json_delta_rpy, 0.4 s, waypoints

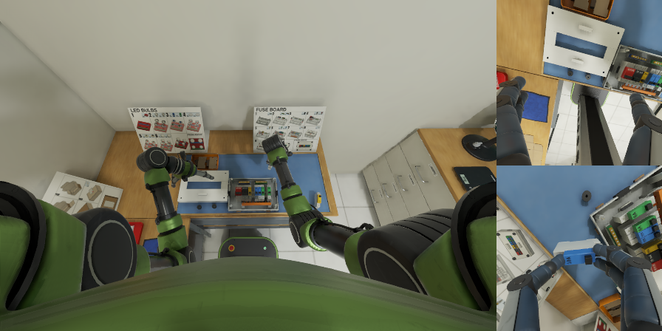R 570 -137 182, -1 0 -100, -88 47 0, 40, tips 0 -28 145, 12 28 147, -12 28 147. L 394 247 294, 4 2 -100, 16 -99 -1, 126, tips 0 84 140, 12 -83 141, -12 -83 142. Base. Head 0 63. Camera 97 1 1027, 45 0 -89, 0 -100 0

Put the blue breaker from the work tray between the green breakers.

{"right": {"position": {"x": -14.7, "y": 31.4, "z": -3.3}, "rotation": {"roll": 0.0, "pitch": -1.2, "yaw": 28.7}, "grip": 0.20, "thumb": {"thumb_x": 0.0, "thumb_y": 9.7, "thumb_z": -2.1}, "index": {"index_x": 0.0, "index_y": -8.1, "index_z": -1.6}, "middle": {"middle_x": 0.0, "middle_y": -8.1, "middle_z": -1.6}}, "left": {"position": {"x": -0.1, "y": -0.2, "z": 0.1}, "thumb": {"thumb_x": 0.0, "thumb_y": 0.3, "thumb_z": -0.1}, "index": {"index_x": 0.0, "index_y": -0.3, "index_z": -0.2}, "middle": {"middle_x": 0.0, "middle_y": -0.3, "middle_z": -0.2}}, "base": {"forward": -0.1, "left": 0.0, "turn_left": 0.0}, "head": {"pan": 0.1, "tilt": -0.1}}
